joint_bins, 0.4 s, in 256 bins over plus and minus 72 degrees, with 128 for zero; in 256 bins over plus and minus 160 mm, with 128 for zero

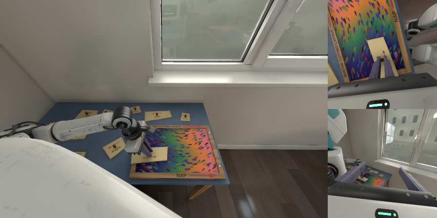R joints 88 133 -67 110 -3 80 -64, 254 -394 519, 58 80 -13, 80 -59 -8, 128. L joints 14 57 -37 131 -122 83 -18, 321 201 40, 8 -24 -97, -95 -32 0, 12. Torso joints 392. Base. Head 26 46. Camera 142 35 583, 62 31 -72, 44 -90 0

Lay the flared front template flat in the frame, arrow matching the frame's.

128 128 128 128 128 128 128 255 135 128 131 135 135 137 133 0 128 128 128 128 128 128
